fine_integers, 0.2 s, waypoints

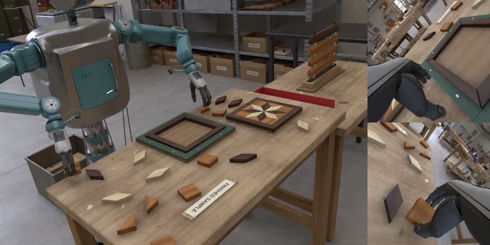R 404 -328 66, -1 1 -100, 90 -43 -1, 51, tips 16 14 124, 21 80 125, 4 80 125. L 466 302 89, 0 0 -100, -98 21 0, 69, tips 15 -5 124, 21 -89 125, 4 -89 125. Base. Camera 1455 -738 687, -66 61 -43, 72 69 -12
40384,-32829,6570,-26459,-16726,73,5100,1569,1434,12432,2141,8033,12497,421,8036,12510,46584,30175,8900,19800,-24382,-29,6892,1519,-465,12433,2074,-8858,12536,445,-8857,12511,0,0,0

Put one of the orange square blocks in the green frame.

41800,-21520,8002,-24953,-18099,736,3723,1630,2400,12335,2126,7407,12442,434,7539,12437,46959,30997,8900,19721,-24471,-42,6877,1555,-493,12430,2071,-8882,12535,449,-8881,12513,68,43,4
